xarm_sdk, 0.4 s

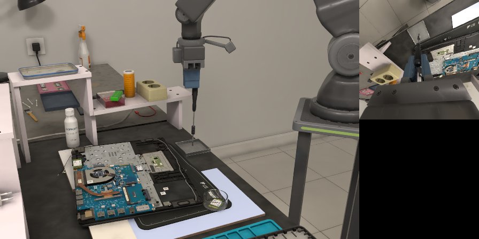R 372 -32 197, 0 -1 -100, -48 88 0, 13. Camera 42 901 477, 34 -87 -36, -93 -36 0
arm.set_servo_cartesian([372.1, -31.8, 196.7, -179.7, -0.3, -151.3])
arm.set_gripper_position(113)

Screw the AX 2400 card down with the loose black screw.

arm.set_servo_cartesian([370.4, -30.3, 196.7, -179.7, -0.3, -129.3])
arm.set_gripper_position(61)
